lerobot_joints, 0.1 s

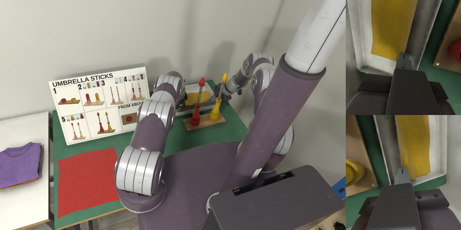R joints 26 64 29 54 57 34 -168, 575 -325 791, 38 33 -86, 92 -1 40, 2. L joints -31 81 7 44 2 29 -63, 584 -130 791, 27 -18 -95, -96 2 -27, 2. Torso joints 746. Base. Camera -224 231 1680, 63 -26 -74, -33 -94 5
{"right_j1.pos": 26.0, "right_j2.pos": 64.3, "right_j3.pos": 28.8, "right_j4.pos": 53.9, "right_j5.pos": 57.0, "right_j6.pos": 33.6, "right_j7.pos": -168.4, "right_grip.pos": 2, "left_j1.pos": -31.0, "left_j2.pos": 81.4, "left_j3.pos": 7.2, "left_j4.pos": 43.9, "left_j5.pos": 1.7, "left_j6.pos": 28.7, "left_j7.pos": -62.7, "left_grip.pos": 2, "t1.pos": 745.5, "forward.pos": 0.0, "left.pos": 0.0, "turn_left.pos": 0.0}

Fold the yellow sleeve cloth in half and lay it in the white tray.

{"right_j1.pos": 26.0, "right_j2.pos": 64.4, "right_j3.pos": 28.7, "right_j4.pos": 53.9, "right_j5.pos": 56.9, "right_j6.pos": 33.6, "right_j7.pos": -168.3, "right_grip.pos": 1, "left_j1.pos": -30.9, "left_j2.pos": 81.3, "left_j3.pos": 7.4, "left_j4.pos": 44.1, "left_j5.pos": 1.7, "left_j6.pos": 28.6, "left_j7.pos": -62.8, "left_grip.pos": 1, "t1.pos": 745.5, "forward.pos": 0.1, "left.pos": 0.0, "turn_left.pos": 0.0}
